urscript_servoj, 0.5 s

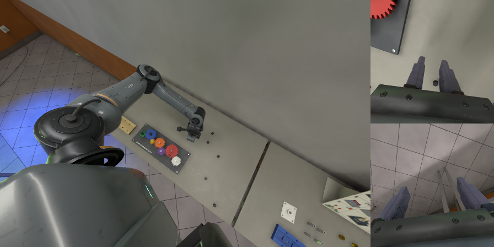R joints -37 90 -57 119 5 -29 88, 20 -440 95, 0 0 -100, 0 100 0, 94. L joints 57 39 -100 98 -61 -29 84, 361 193 96, 0 0 -100, 85 52 0, 31. Torso joints 623. Base. Head 54 69. Camera 193 45 930, 21 29 -93, 81 -59 0
servoj([-0.6457, 1.5754, -1.0001, 2.0725, 0.0854, -0.4974, 1.5329]) # right
rq_move(0) # right
servoj([0.9930, 0.6889, -1.7409, 1.7074, -1.0663, -0.5034, 1.4730]) # left
rq_move(172) # left
set_torso([0.623])
set_base([0.000, 0.000, 0.0000])
set_head([0.9439, 1.2013])

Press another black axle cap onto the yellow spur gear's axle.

servoj([-0.6470, 1.5773, -1.0014, 2.0745, 0.0877, -0.4969, 1.5329]) # right
servoj([1.0245, 0.3785, -1.7264, 1.3005, -1.0743, -0.3887, 1.4111]) # left
set_base([0.000, 0.000, 0.0002])
set_head([0.9412, 1.2007])
